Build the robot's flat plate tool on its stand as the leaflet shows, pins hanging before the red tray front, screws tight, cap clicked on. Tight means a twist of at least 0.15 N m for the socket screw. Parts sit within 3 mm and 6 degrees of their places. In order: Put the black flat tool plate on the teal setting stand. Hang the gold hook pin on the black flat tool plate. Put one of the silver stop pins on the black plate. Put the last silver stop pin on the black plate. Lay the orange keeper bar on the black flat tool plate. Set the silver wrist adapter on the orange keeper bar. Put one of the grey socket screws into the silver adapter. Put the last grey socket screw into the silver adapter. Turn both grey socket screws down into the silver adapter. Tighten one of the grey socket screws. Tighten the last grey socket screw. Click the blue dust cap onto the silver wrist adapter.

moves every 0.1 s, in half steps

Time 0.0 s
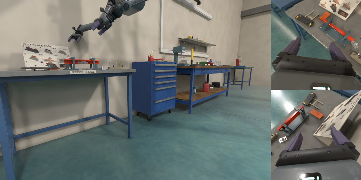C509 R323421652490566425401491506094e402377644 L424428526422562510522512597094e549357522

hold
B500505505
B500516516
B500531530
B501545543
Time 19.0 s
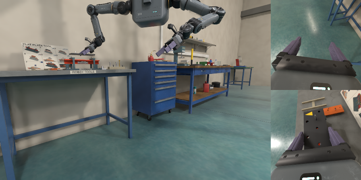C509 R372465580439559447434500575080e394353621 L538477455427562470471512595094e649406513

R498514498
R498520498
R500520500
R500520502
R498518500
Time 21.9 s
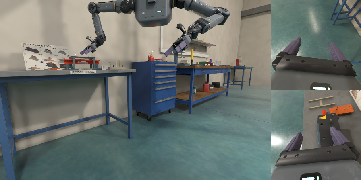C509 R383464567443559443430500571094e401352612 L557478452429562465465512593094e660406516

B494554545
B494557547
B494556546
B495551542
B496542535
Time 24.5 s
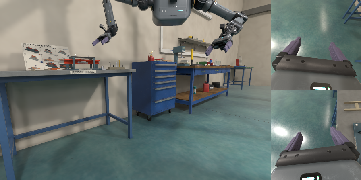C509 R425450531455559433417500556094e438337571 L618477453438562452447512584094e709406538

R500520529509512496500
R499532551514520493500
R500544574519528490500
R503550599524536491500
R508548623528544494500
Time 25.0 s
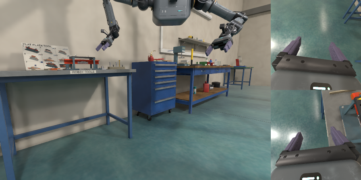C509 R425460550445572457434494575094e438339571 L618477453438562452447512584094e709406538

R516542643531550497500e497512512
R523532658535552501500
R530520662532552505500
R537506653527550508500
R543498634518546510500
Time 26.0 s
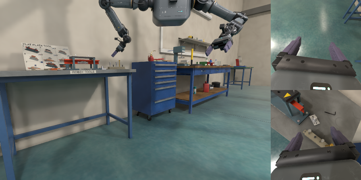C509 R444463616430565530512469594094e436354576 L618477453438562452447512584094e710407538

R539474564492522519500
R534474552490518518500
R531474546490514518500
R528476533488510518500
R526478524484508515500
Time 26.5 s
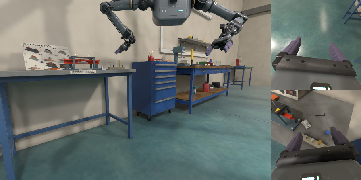C509 R453457628424556533529483594094e436363580 L618478453438562452447512584094e709406538

R521480519485506513500
R517484514486504509500
R516488510488504508500
R513490507489502506500
R509492504491500504500
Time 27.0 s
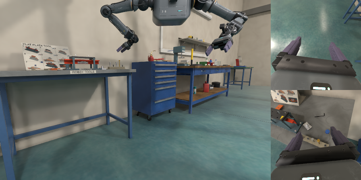C509 R458453631421555528533498595094e437369583 L618477453438562452447512584094e709406538

R506494501493500503500
R504498501
hold
R500500500
hold
hold
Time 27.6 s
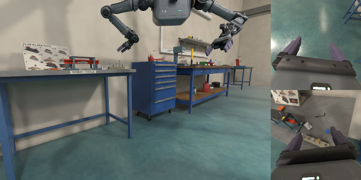C509 R458453631421554528533500594094e437370583 L618477453438562452447512584094e709406538

R500518500500500500460
R500536500500500500460
R502550500500500500460
R500554500
R500548500
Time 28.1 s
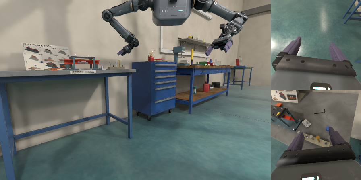C509 R458464631420554527533500594075e438376586 L618477453438562452447512584094e709406538

R500538500500502498460
R500520500500502500463
R500506500500500500500
hold
hold
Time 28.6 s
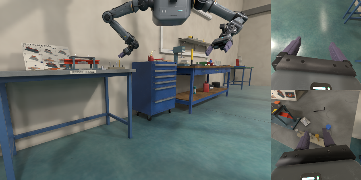C509 R458468631421554528533500594037e439379587 L618477453438562452447512584094e709406538

hold
hold
R496510501
R489520502
R489524504
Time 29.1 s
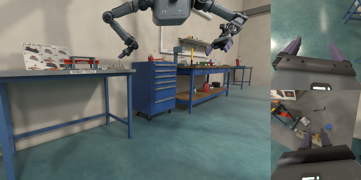C509 R457470632421554528533500594031e439380587 L618477453438562452447512584094e709406538

R489522504
R489522504
R489520504
R493512503
hold
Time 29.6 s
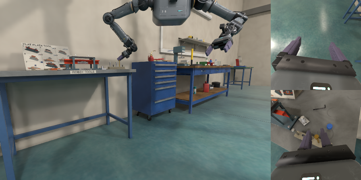C509 R454475632421554528533500594031e440382588 L618477453438562452447512584094e709406538

hold
R500500500500500500469
hold
hold
hold
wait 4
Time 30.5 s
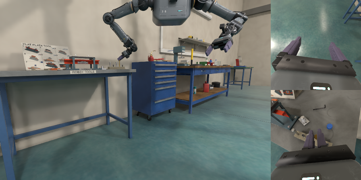C509 R454475632421554528533500594014e440382588 L618477453438562452447512584094e709406538

R500474500
R500446500
R493432494
R482428488
R462430476
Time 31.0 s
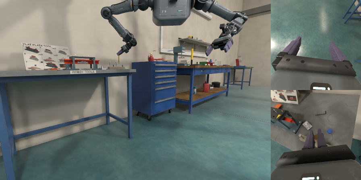C509 R452460631421555528533500594014e437372584 L618477453438562452447512584094e709406538

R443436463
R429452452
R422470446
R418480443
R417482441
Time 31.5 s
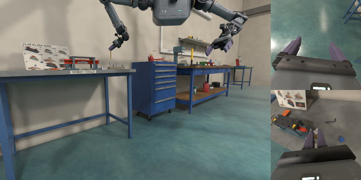C509 R431449617421554528533500594014e436346573 L618477453438561452447512584094e709406538

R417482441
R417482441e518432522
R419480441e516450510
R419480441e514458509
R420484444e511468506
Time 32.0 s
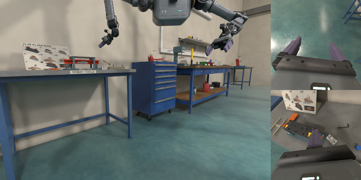C509 R408444600421554528533500594000e441328578 L618477453438562452447512584094e709406538

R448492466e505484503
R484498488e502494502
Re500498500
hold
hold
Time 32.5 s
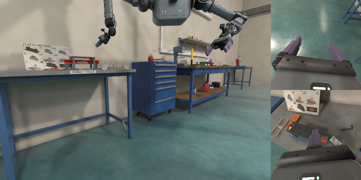C509 R404443597421554528533500594000e442326578 L618477453438562452447512584094e709406538

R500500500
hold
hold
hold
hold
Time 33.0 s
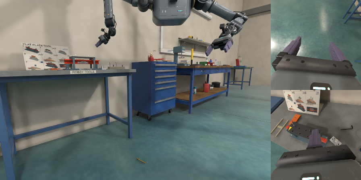C509 R404443597421554528533500594000e442326578 L618477453438562452447512584094e709406538

hold
hold
R519526496495502493534
R539552492491506486500
R555572489488508481500
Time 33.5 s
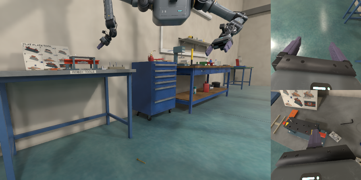C509 R410451596426561528536502593000e441329578 L618477453438562452447512584094e709406538

R565584485484508478500
R567588484482510478500
R565584485484510478500
R556572488486508481500
R543554491489506485500
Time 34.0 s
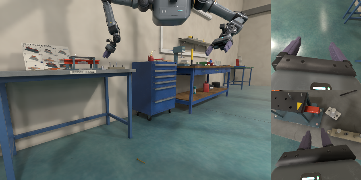C509 R426473593441577523545507589034e437343578 L618477453438562452447512584094e709406538

R524528495
R507508497498500498500
hold
hold
B500500501
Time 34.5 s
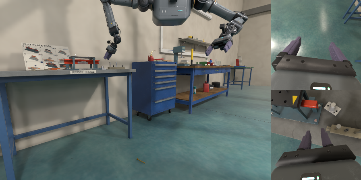C509 R428475592443579522545508589034e437345578 L618477453438562452447512584094e709406538

B504500510
B511499527
B517498544
B521498555
B523498559
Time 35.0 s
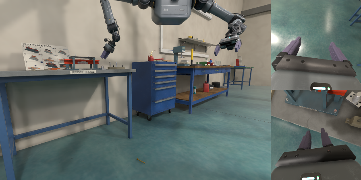C509 R426475562440579514532508594034e436345554 L635477452445562443435512575094e712406547

B522498556
B518499545
B511499529
B504500512
hold
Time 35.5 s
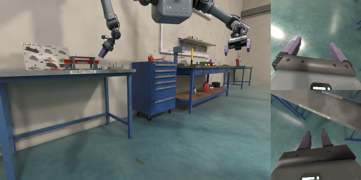C509 R429475537439579507520507598034e440345525 L648477452452561437427512567094e714406558

hold
hold
hold
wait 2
R500506500 L500506500
R500514500e500514500 L500514500e500514500
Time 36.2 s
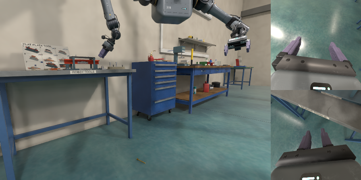C509 R429476537439579507521508598034e440346526 L648478452452562437427512567094e714406558

R500522500e500522500 L500522500e502524500
R500528500e500528500 L502530500e502532500
R500536500e500536500 L500536500e500536500
R500546500e498546500 L500544500e498542500
R500552500e498554500 L500552500e496546499
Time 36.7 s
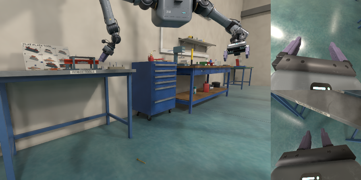C509 R429485537439579507521507598034e440355526 L648487452452562437427512567094e714415558

R500546500e500546500 L500548500e498544500
R500542500e500542500 L500542500e500542500
R500540500e500540500 L500540500e500540500
R500540500e500540500 L500540500e500540500
R498538500e500538500 L500538500e500540500
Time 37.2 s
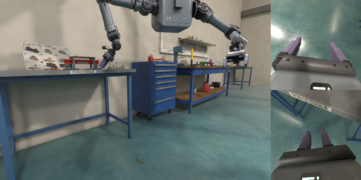C509 R429497537439579507521508598034e440368526 L648500452452562437427512567094e714427558

R500540500e500540500 L500540500e500540500
R500538500e500538500 L500540500e500540500
R500540500e500540500 L500540500e500540500
R500540500e500540500 L500538500e500540500
R500538500e500538500 L500538500e502538500
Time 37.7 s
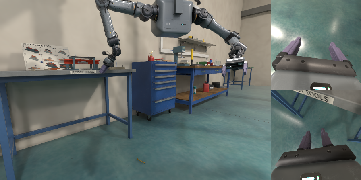C509 R429508537439579507521507598034e440379526 L648511452452562437427512567094e714438558

R500540500e500540500 L502540500e500540500
R500540500e500540500 L500540500e500540500
R500542500e500542500 L500542500e500540500
R500540500e500540500 L500540500e500540500
R500540500e500540500 L500540500e500540500
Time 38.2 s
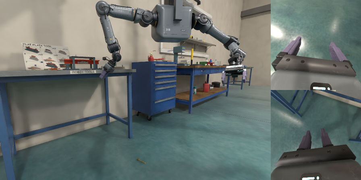C509 R429520537439579507521508598034e440390526 L648522452452562437427512567094e714449558

R500540500e500540500 L500540500e500540500
R500540500e500540500 L500540500e500540500
R500538500e500538500 L500538500e500540500
R500536500e500536500 L500536500e502538500
R500540500e500540500 L500540500e500540500
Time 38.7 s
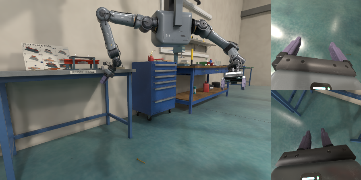C509 R429530537439579507521507598034e440401526 L648533452452562437427512567094e714460558

R500540500e500540500 L500540500e500540500
R500540500e500540500 L500540500e500540500
R500540500e500540500 L500540500e500540500
R500536500e500536500 L500536500e502538500
R500528500e502526500 L500528500e504534501
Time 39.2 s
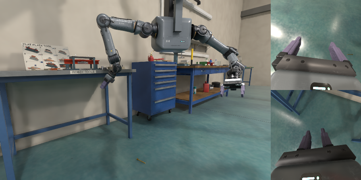C509 R429541537439579507521508598034e440412526 L648544452452561437427512567094e714471558

R500518500e502518500 L500518500e504524501
R500510500 L500510498e502512500
hold
hold
hold
L500500502
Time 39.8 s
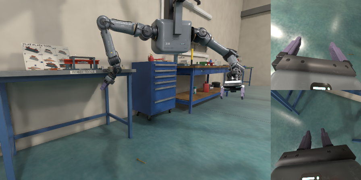C509 R428544537439579507521508598034e440414526 L648546452452562437427512567094e714475558

hold
R500502500 L500502500
R500508500e500508500 L500510500e498510500
R500518500e500518500 L500518500e500518500
R500526500e500526500 L500526500e500526500
R500534500e500534500 L500532500e500534500
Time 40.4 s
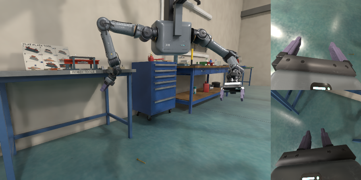C509 R428547537439579507521507598034e440418526 L648550452452562437427512567094e714478558

R500542500e500542500 L500542500e500540500
R500548500e500548500 L500548500e498544500
R500550500e498552500 L500550500e496546499
R500546500e500546500 L500546500e498544500
R500542500e500542500 L502544500e500542500
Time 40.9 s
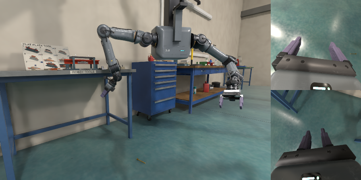C509 R429560537439579507521508598034e440430526 L648562452452562437427512567094e714490558

R500540500e500542500 L502542500e500542500
R500542500e500542500 L500542500e500542500
R500542500e500542500 L500542500e500542500
R500544500e500544500 L500544500e500542500
R500540500e500540500 L500540500e500542500
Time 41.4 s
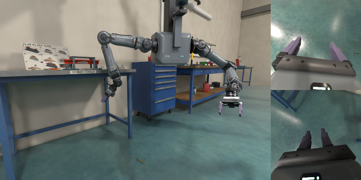C509 R429572537439579507521508598034e440442526 L648574452452562437427512567094e714502558

R500540500e500540500 L500540500e500542500
R500540500e500540500 L500540500e500540500
R500538500e500538500 L500538500e500540500
R500540500e500540500 L500540500e500540500
R500540500e500540500 L500542500e500540500
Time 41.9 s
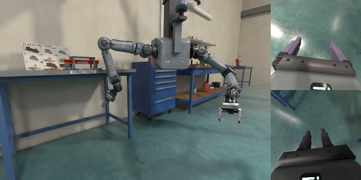C509 R429583537439579507521508598034e440453526 L648585452452562437427512567094e714513558

R500542500e500542500 L500542500e500540500
R500542500e500542500 L500542500e500542500
R500542500e500542500 L500542500e500542500
R500540500e500540500 L500540500e500540500
R500538500e500538500 L500538500e500540500
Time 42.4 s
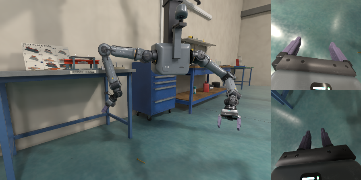C509 R429594537439579507521508598034e440465526 L648597452452562437427512567094e714524558

R500540500e500540500 L500540500e500540500
R500540500e500540500 L500540500e500540500
R500540500e500540500 L500538500e500540500
R500540500e500540500 L500540500e500540500
R500540500e500540500 L500540500e500540500
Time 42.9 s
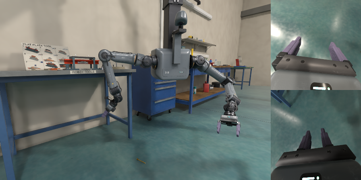C509 R429606537439579507521508598034e440476526 L648608452452562437427512567094e714536558

R500536500e500536500 L500536500e502538500
R500528500e502528500 L500528500e504534501
R500520500e502518500 L500520500e504526501
R500512500 L500512500
hold
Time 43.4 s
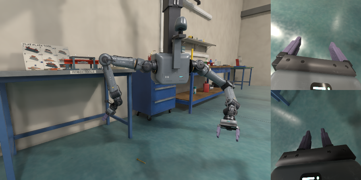C509 R429612537439579507521508598034e440482526 L648615452453562437427512567094e714543558

hold
hold
hold
R518524500497502493500
R538550502495506485500
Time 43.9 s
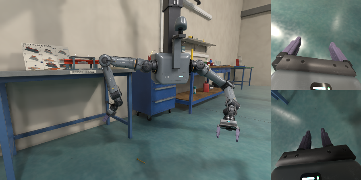C509 R431616537442581507522508597034e440484526 L648615452452562437427512567094e714543558

R553568503492508480500
R561578503491508477500
R567584504491508476500
R567584502491508474500
R567584502489510473500
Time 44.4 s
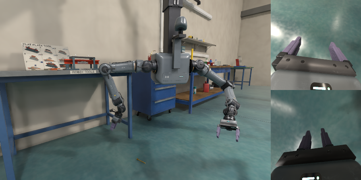C509 R448638538462592503532510594034e439500525 L648615452452562437427512567094e714543558

R565582502489510475500
R567582502491508476500
R567582502491508474500
R567582502489508473500
R565580502489510475500
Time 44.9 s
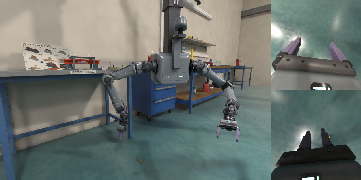C509 R467661539485599496542510590034e443521528 L648615452452562437427512567094e714543558

R565580504491510476500 L500500500
R567580502491508476500
R567580502489508475500
R567578502489508473500e542576515
R565578502491508474500
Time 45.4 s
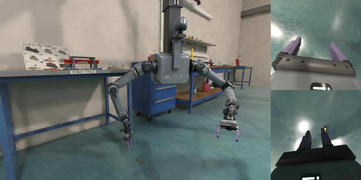C509 R485683539509599488552506585034e452542532 L648615452452562437427512567094e714543558

R566578498491510476500
R565576502491510476500
R563574503491508476500
R553562503492508480500
R538546502495506487500
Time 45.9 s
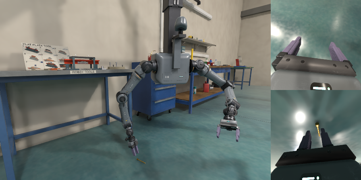C509 R501703540529593478559500581034e470563541 L648615452453562437427512567094e714543558

R518524500497502493500
hold
hold
hold
R502512498
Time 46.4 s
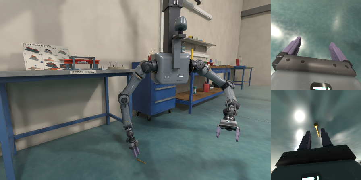C509 R502705540530593478559500580034e474566543 L648615452452561437427512567094e714543558

R506526499
R509530498
R507530497
R503530497500498500500
R503526497
